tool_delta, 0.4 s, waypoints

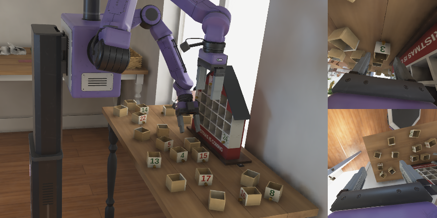R 166 338 1177, 0 100 0, -35 0 94, 94. L 174 650 1621, 21 82 -54, 94 0 35, 66. Base. Camera 1505, 3 33 94, 100 -9 0

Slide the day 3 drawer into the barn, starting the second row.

R465487579500506506472 L515497538498500497500 B500500500
